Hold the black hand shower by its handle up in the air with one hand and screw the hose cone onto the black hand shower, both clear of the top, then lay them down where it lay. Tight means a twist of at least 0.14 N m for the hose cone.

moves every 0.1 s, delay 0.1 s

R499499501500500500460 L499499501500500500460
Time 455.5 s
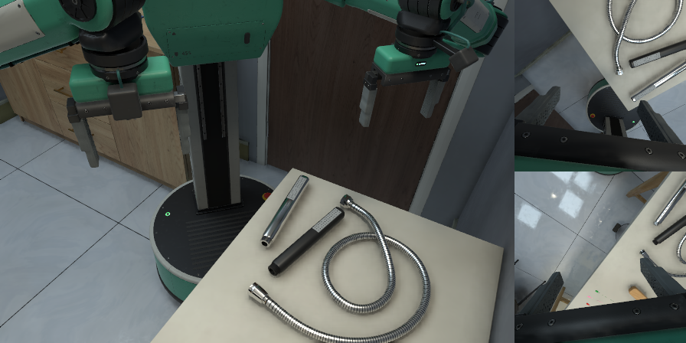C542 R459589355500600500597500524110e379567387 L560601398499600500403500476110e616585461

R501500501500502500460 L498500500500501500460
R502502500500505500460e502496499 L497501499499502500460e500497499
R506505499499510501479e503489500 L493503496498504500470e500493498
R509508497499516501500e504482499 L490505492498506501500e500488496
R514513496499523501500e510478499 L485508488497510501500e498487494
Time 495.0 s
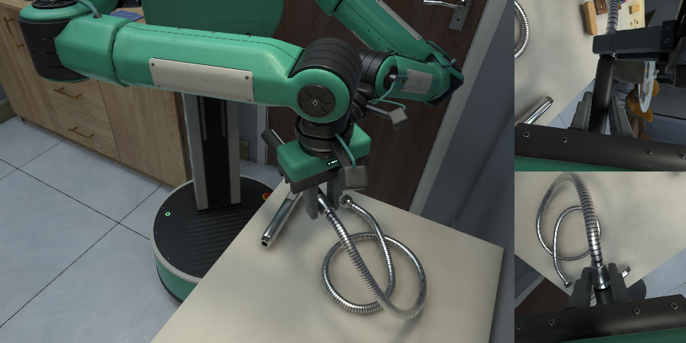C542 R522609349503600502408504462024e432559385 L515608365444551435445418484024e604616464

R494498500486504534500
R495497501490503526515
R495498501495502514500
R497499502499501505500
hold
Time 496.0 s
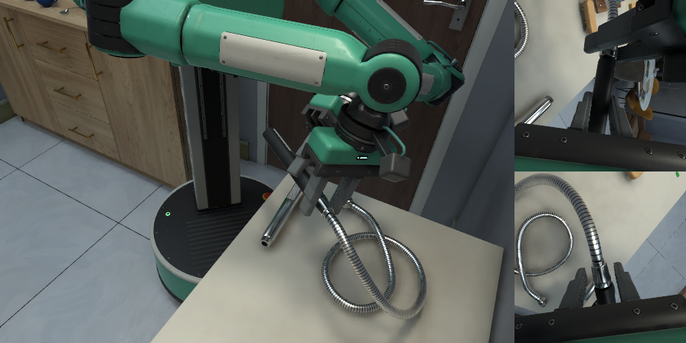C542 R521610349479598495408478467039e451553392 L515608365443551436445418484023e604615463

R503498503520497451500
R505497504520497451500
R505495504520497450500
R504494503519497450500
R502494502519497450500
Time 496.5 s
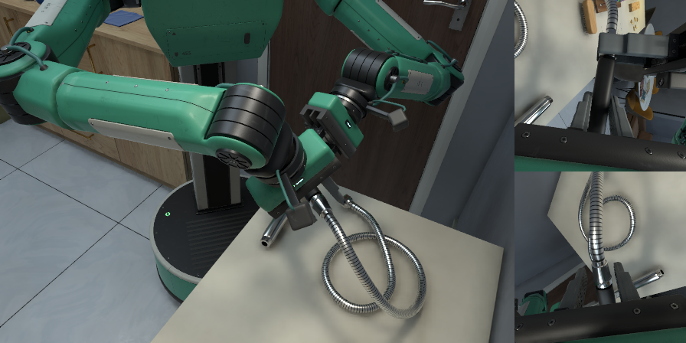C542 R524609350559576527430565469039e415575383 L515608365443551436444418484024e604615463

R502493502519497450500
R501494501520497450500
R500494500519498451500
R500495501516498458500
R499496501513499468481
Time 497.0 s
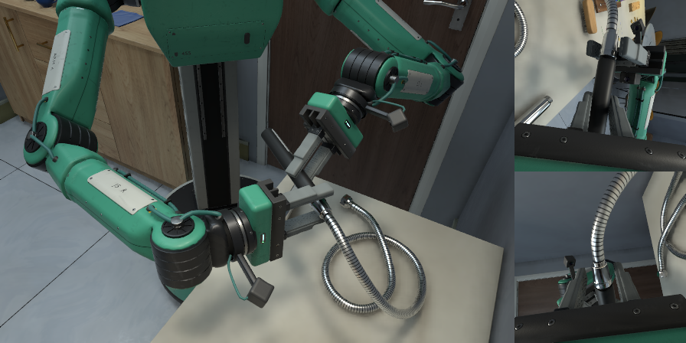C542 R525606350590496543507600496039e410613393 L514608365443551436444418484024e604615463

R499497501507500482500
R499499501503500493500
hold
R499499502499500501500
R500499502495500509496
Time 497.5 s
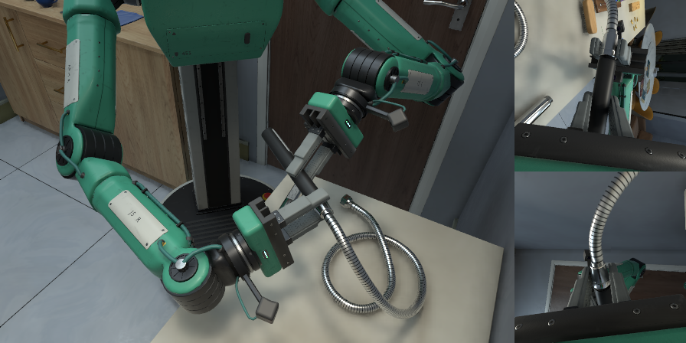C542 R525605350586473543528596504024e418623399 L514608365443551436444418484024e604615463

R501499503491499520500
R501500503486500531500
R500501503484501537500
R500502503483502540500
R499503502483502541500
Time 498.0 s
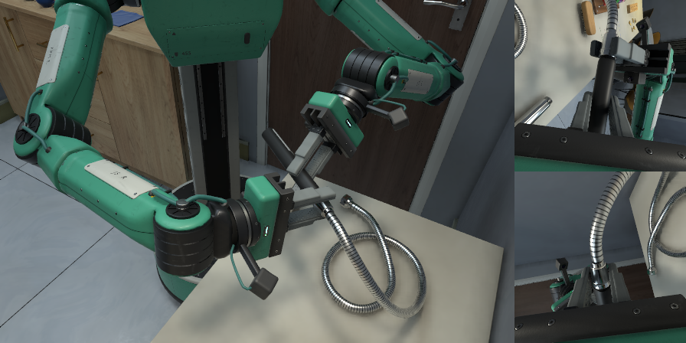C542 R525607351587524542481597484024e409608391 L515607365443550435445418485024e604616464

R499503502482503542500
R498503501482503541500
R497503501483503541500
R496502501483504541500
R496502500482504542500
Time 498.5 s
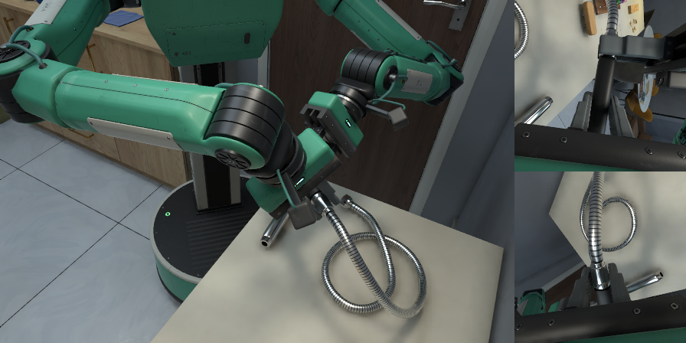C542 R524609350552582524426557465024e415574383 L515608365444551435445418484024e604616464

R496501500482503542500
R495500500483503541500
R495499500484504540500
R494498500486504534500
R495497501490504525515
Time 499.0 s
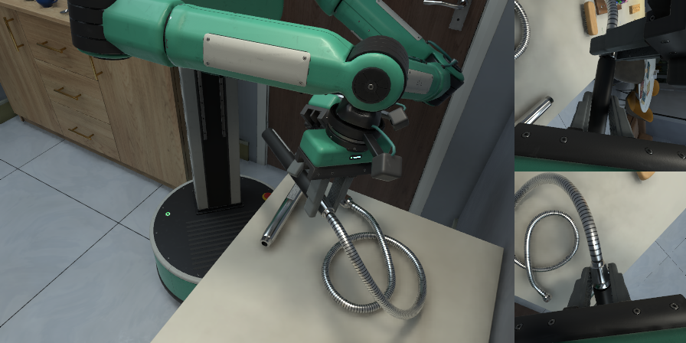C542 R521609348475596491410473466024e446553390 L515608365444551435445418483024e604616463

R495498501495503514500
R497498502
R498499502500500501500
hold
hold
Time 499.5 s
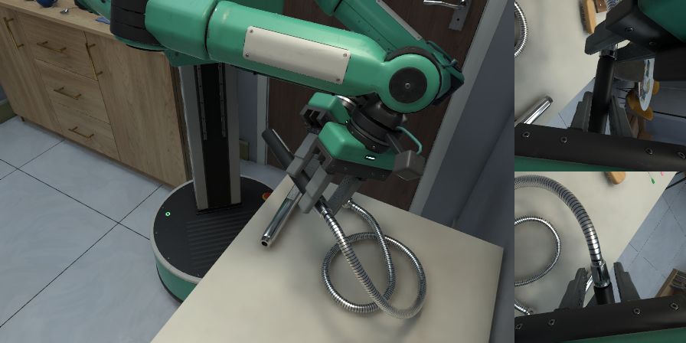C542 R520609348458590486415456471039e459553396 L514608365443551436444418484024e604615463

hold
hold
hold
R499501501506500488500
R500502501512500475500
R499501500516499463500
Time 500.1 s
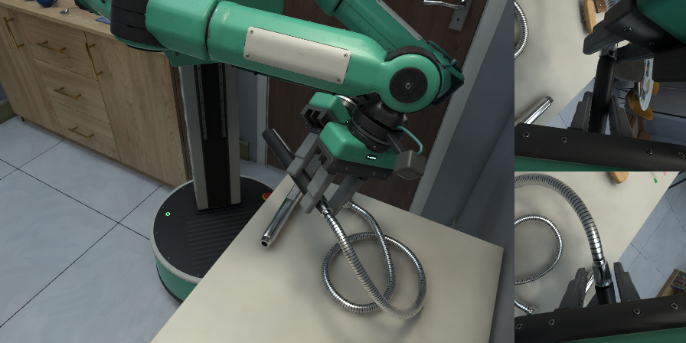C542 R521609349463592488413461469039e457553395 L515608365443551436445418484024e604615463

R501500502518498456500
R503497503519498452500
R505496504519498451500
R505495503519498451500
R504494503519498451500
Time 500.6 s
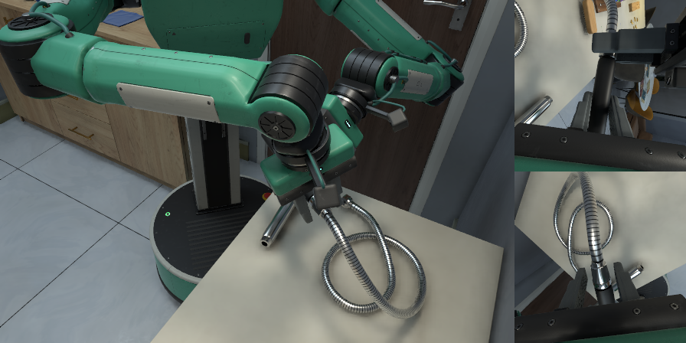C542 R523609350537591518415541466039e421567383 L514608365443551436444418484023e604615463

R502494502519498451500
R501493501519498450500
R501493501519498450500
R500494500518498452500
R499495500515499459500
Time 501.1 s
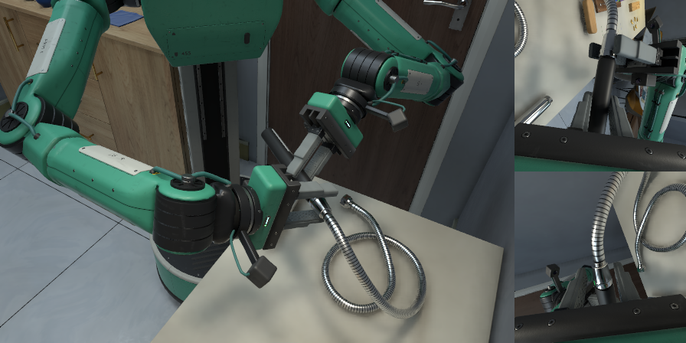C542 R525607350588523541481597487039e407605390 L514608365443551436444418484024e604615463

R498496501512499468481
R498497501507499481500
hold
hold
R499499501500500502500
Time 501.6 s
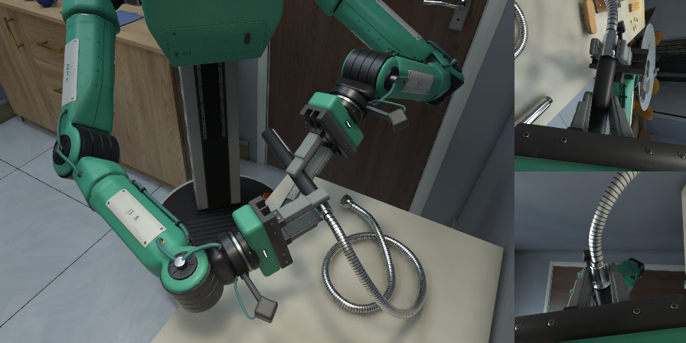C542 R525605350587474543527596504024e417622399 L514608365443551436444418484024e604615463

R500499502495500511500
R501499503489499523500
R501500503484500535500
R501502503481501543500
R500503503479502547500
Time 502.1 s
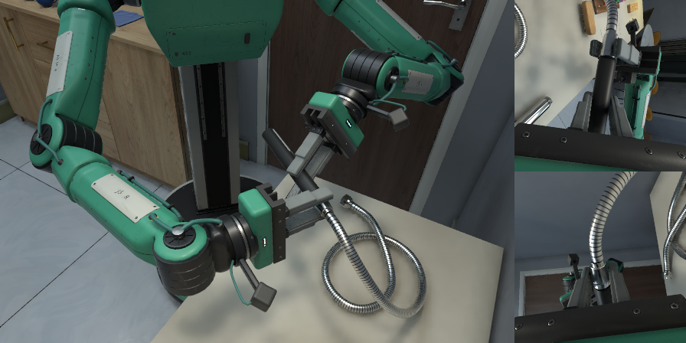C542 R525606350589506544497600491024e411612392 L515607365443550435445418485024e604616464

R499503502479502547500
R498504501480503547500
R497503500480504548500
R496503500480504547500
R495502500479504548500
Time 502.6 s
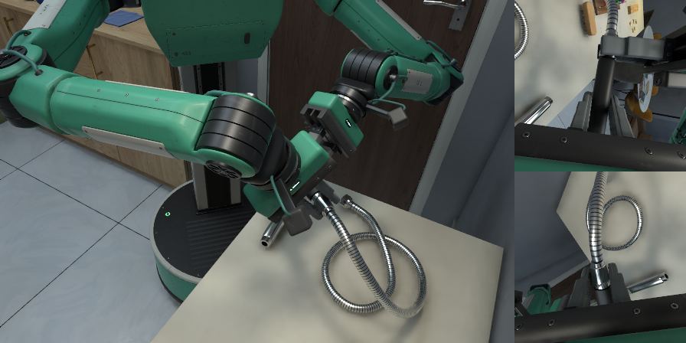C542 R524609350550583523425555464024e415573382 L515608365444551435445418484024e604616464

R495501500480504547500
R495499499481504546500
R494498499484505540500
R494497500488505529515
R495498501494503516500
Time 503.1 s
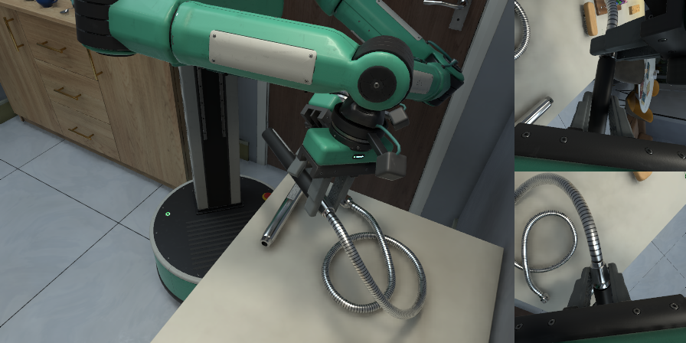C542 R521609348472596491411471466024e451552392 L515608365444551435445418484024e604616463

hold
R498499502500500501500
R499500502501500498500
R500501502505500489500
R500502502510500477500
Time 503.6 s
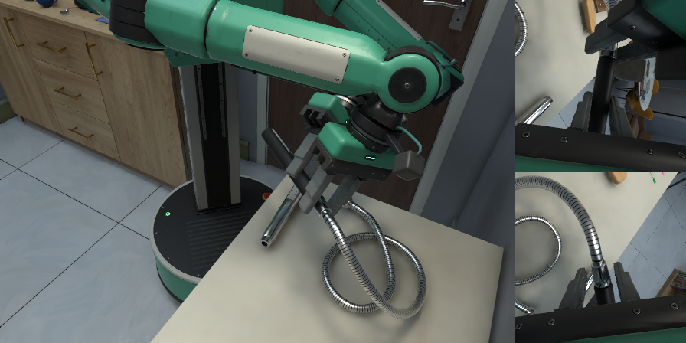C542 R520609348459590487415457470039e459552396 L514608365443551436444418484024e604615463

R500501502515499464500
R502500503518498456500
R503498503519497452500
R505497504520497451500
R505496504520497451500
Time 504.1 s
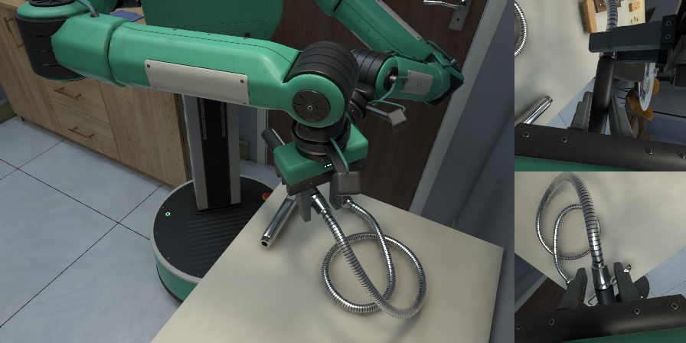C542 R522610349512599507407513465039e427561384 L514608365443551436444418484023e604615463

R504495503519498451500
R503494502519498450500
R501493502519498450500
R501494502519498450500
R500494501519498451500
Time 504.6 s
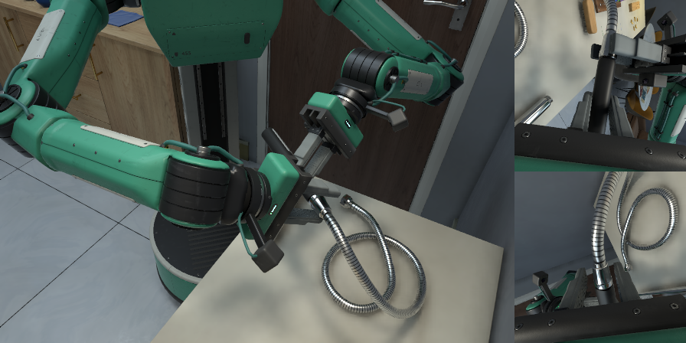C542 R524608350579549536456587478039e406597387 L514608365443551436444418484024e604615463

R499495501516498459500
R499496500512499468481
R499497501507499482500
R499499502503500493500
hold
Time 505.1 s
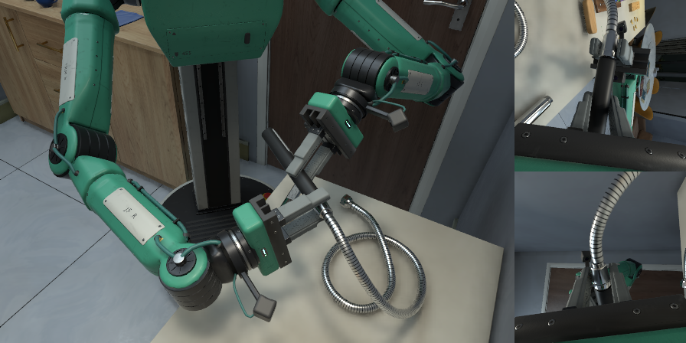C542 R525606350587475543525597504024e417622398 L514608365443551436444418484024e604615463

R499499502499500501500
R500499502495499511496
R501500503489499523500
R501500503484499535500
R501502503481500543500
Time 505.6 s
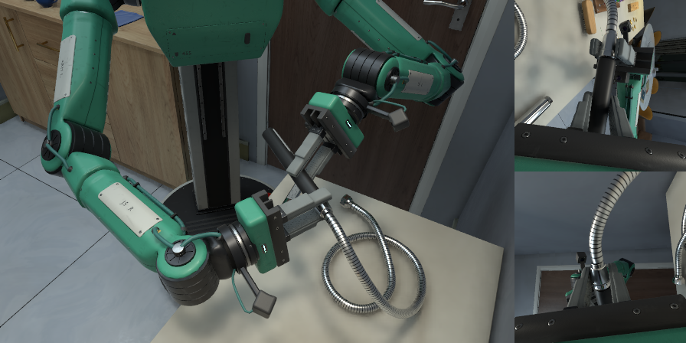C542 R525606350589491544511599497024e413617395 L515608365443550435445418485024e604616464

R500502503479502547500
R499503502479503548500e507425480
R497503501480504547500
R497503501479504548500
R496503500480504548500
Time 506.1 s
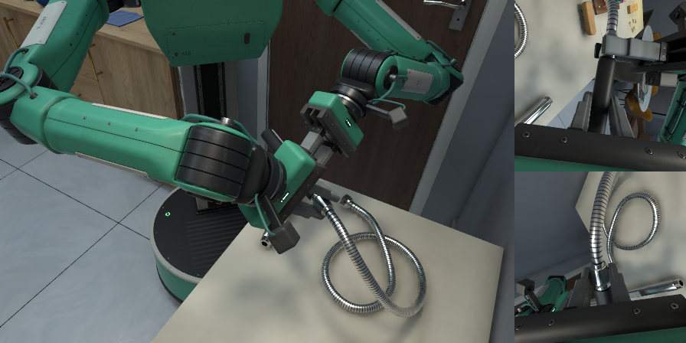C542 R524608350563572530436570468024e412581383 L515607365444550435445418485024e604616464

R495501500480504548500
R494500499479505548500
R494499499480505547500
R494497500484504539500
R494497500488504529515
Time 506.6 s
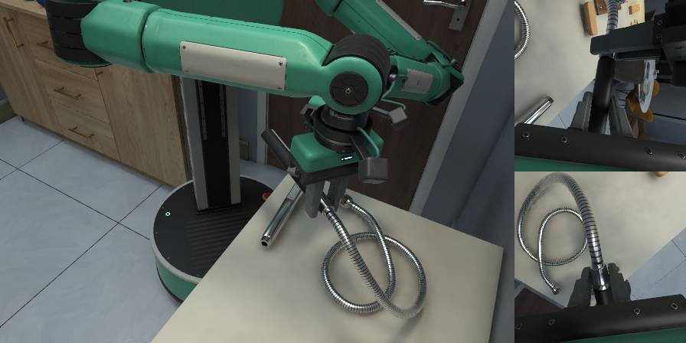C542 R522609349485599495408485464024e445554389 L515608365444551435444418484024e604616463

R494497500494503516500
R496498501498502506500
hold
hold
hold
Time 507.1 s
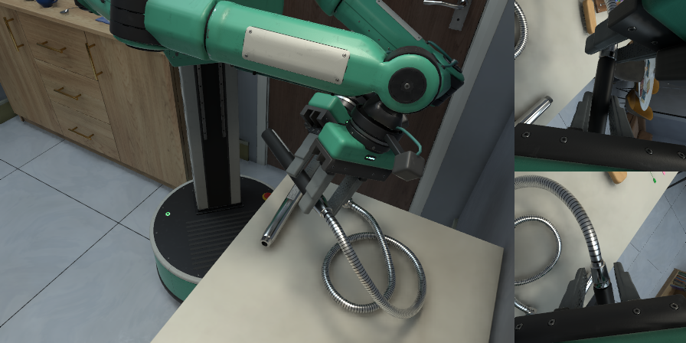C542 R520609348459590487415457471039e459553396 L514608365443551436444418484023e604615463

hold
hold
hold
R499500502505499488500
R500501503511499474500
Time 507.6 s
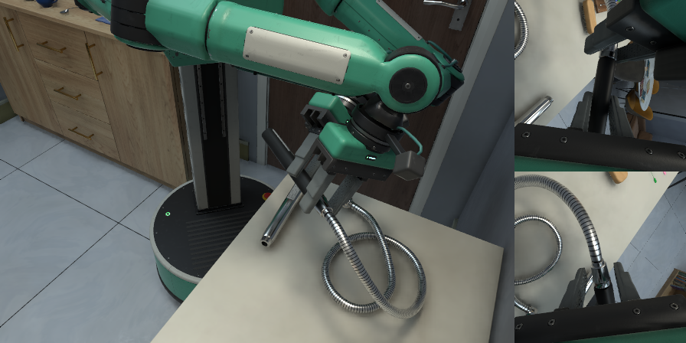C542 R521609349460591487414458470039e459553396 L515608365443551436445418484024e604615463

R500501502517499460500
R502500503521498450500
R504497503522497445500
R505495503522497444500
R505494504522497443500
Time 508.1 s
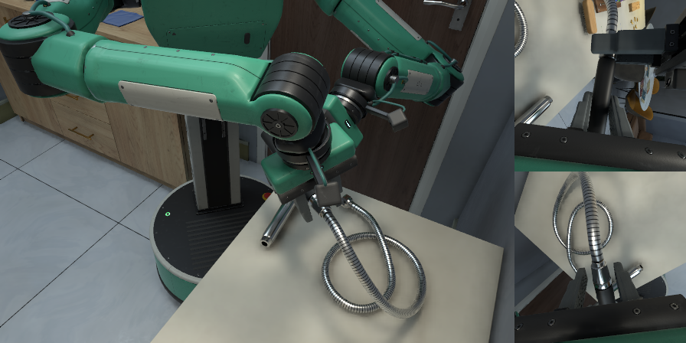C542 R523609350537591518416541465039e424564383 L514608365443551436444418484023e604615463

R504493503522497444500
R502492502522497444500
R500492501521498445500
R499494500518499453500
R499495500514499464462
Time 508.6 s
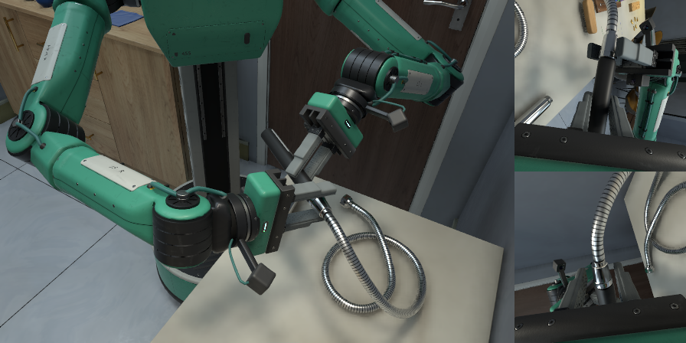C542 R525606351590512543491599490039e407606390 L514608365443551436444418484024e604615463

R499497501508499479500
hold
hold
R499498501500500501500
R500499502495499510500
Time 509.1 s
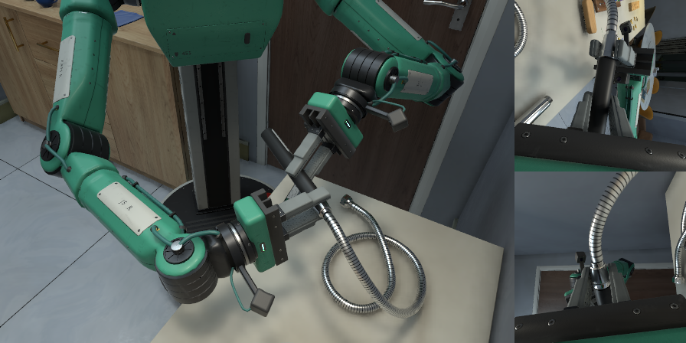C542 R524606351589486543516599500023e414619397 L514608365443551436444418485024e604615463

R501499502490499522500
R501500503485500533500
R500502503482501540500
R499503502480502545500
R498503501480503545500
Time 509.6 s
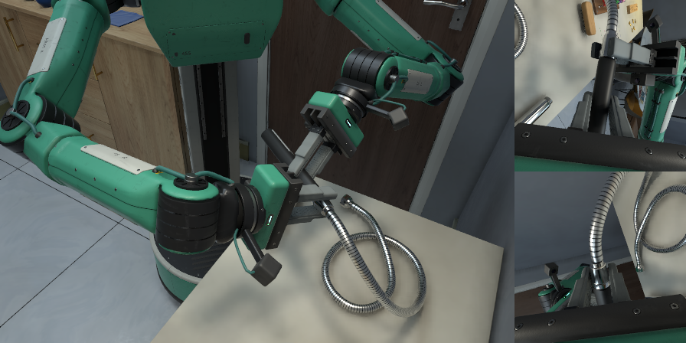C542 R525607351585532541473594481023e407601388 L515607365443550435445418485024e604616464

R497503501480503545500
R496503500480504546500
R495502500480504547500
R495501500481504546500
R494500499481504546500
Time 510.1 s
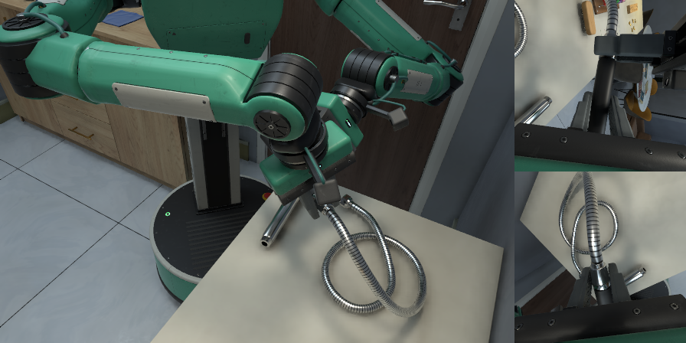C542 R523609350524596511412526461024e422564383 L515607365443550435445418485024e604616464

R494499499481504545500
R494497500484504539500
R494496501489504529514
R495497501494503516500
hold
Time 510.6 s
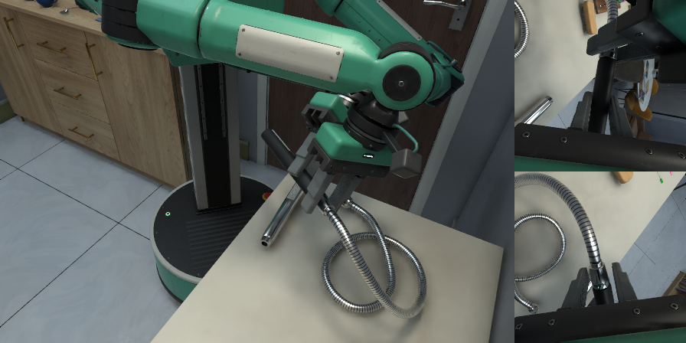C542 R521608349460591487415458469038e456552395 L515608365443551436445418484024e604616463

hold
hold
hold
hold
hold
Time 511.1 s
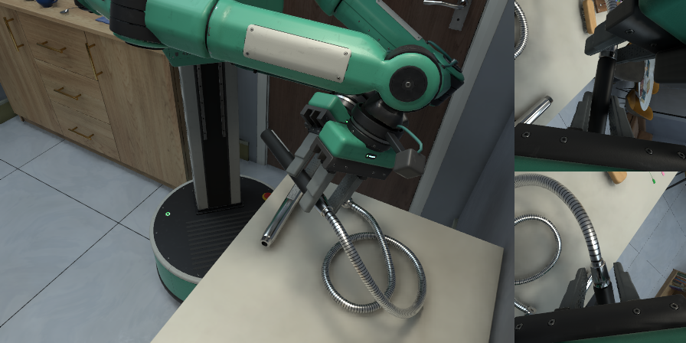C542 R520608349458590486415456470038e459552396 L515608365443551436445418484024e604615463

hold
R501489502500500500517
R501477503501500498500
R490464500503499493500
R472459495504499489540
R455464489505499486540 L497501500499502498500
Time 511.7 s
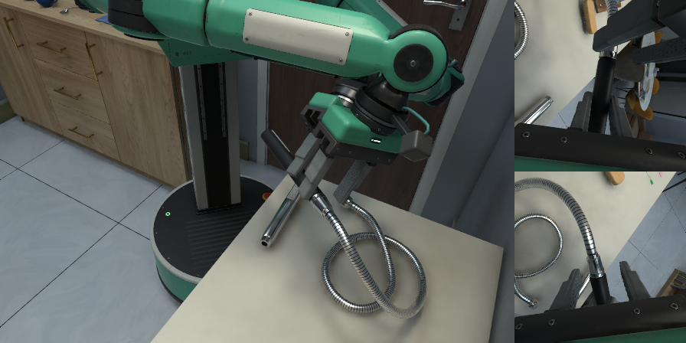C542 R520601349462592488414460469055e456548396 L515608365443551436445418484024e604615463

R447476488506499486534 L497503500499504496500
R455488489505500489500 L499508500499507493500
R469493493504500493500 L500512500498511489500
R485497498502500497500 L501518500498515485500
L501521499498518482500
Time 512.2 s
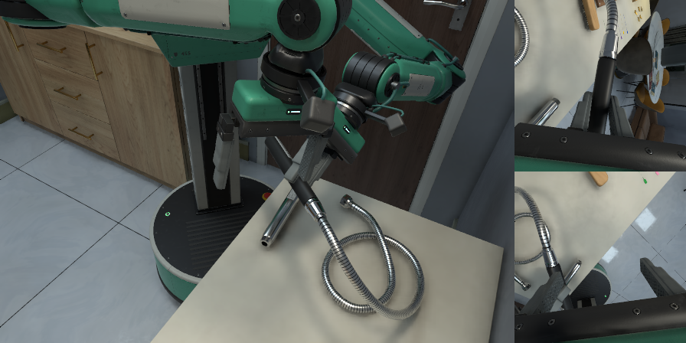C542 R500590344481598494408480466110e426541387 L514610365442555440438423490024e605613462

L500526499497521479500
L500528499497523477500
L500529500497524477500
L501528500497524477500
L502529500497524476500
